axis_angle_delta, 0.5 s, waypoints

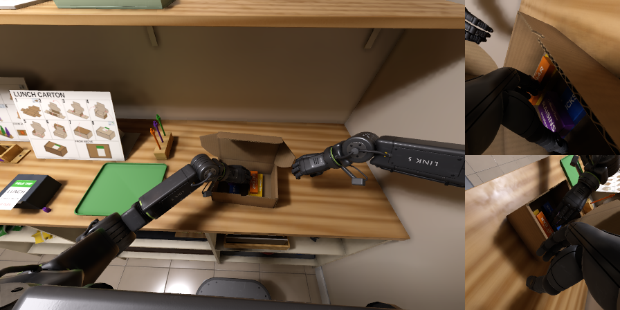R 468 -231 132, 27 -14 -95, -3 99 -15, 32, tips 12 17 104, 18 62 106, 4 62 106, -10 62 102, -23 64 92. L 494 6 42, 44 -1 -90, 3 100 0, 78, tips 13 6 104, 18 -85 105, 3 -85 105, -10 -85 102, -23 -82 89. Base. Head 3 50. Camera 131 3 632, 64 3 -77, 5 -100 0

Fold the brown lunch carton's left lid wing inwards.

right position: 0.0 0.0 0.0; rotation: -1.00 0.02 0.02 0.1; gripper: 3.2; thumb: 0.0 0.0 0.0; index: 0.0 0.1 0.0; ring: 0.0 -0.1 0.0; little: 0.0 0.0 0.0
left position: -1.0 1.3 7.8; rotation: -0.80 0.44 0.41 9.4; gripper: 7.9; thumb: 0.0 0.0 0.0; index: 0.0 0.1 0.0; middle: 0.0 0.0 0.0; ring: 0.0 0.1 0.0; little: -0.1 -0.2 -0.1
base: 0.0 0.0 0.0
